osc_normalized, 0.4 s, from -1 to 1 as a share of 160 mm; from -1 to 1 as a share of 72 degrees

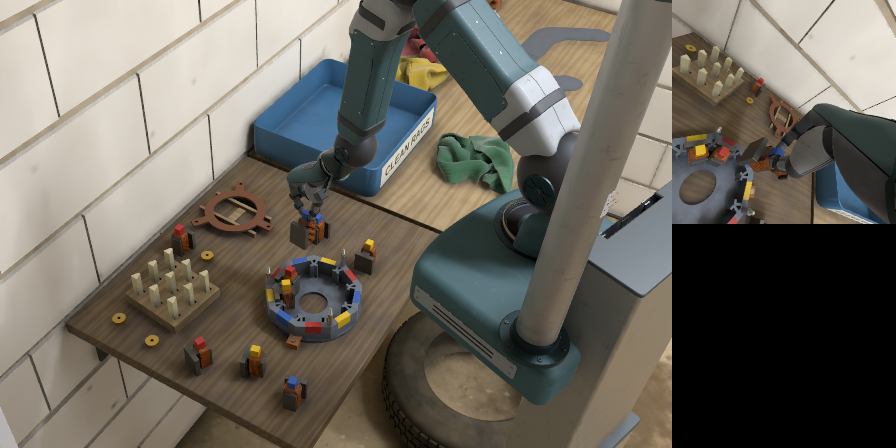R 523 56 192, -6 -3 -100, 99 13 -6, 2, tips 15 34 124, 16 58 125, 7 45 63. Base. Camera -327 785 1214, 53 -50 -68, -66 -75 5

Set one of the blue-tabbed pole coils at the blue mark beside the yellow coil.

[-0.361, 0.416, -0.017, 0.190, 0.023, -0.180, 1.00, 0.000, 0.000, 0.000, 0.000, 0.000, 0.000, 0.000, 0.000, 0.000, 0.000, 0.000, 0.000]
